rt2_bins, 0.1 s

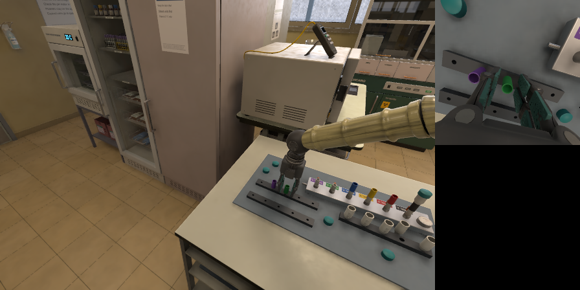R 773 -200 48, 1 -1 -100, -38 -93 0, 38. Base. Camera 138 11 672, 82 11 -56, 13 -99 0

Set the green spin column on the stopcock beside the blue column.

0 128 128 128 128 128 129 237 128 128 128
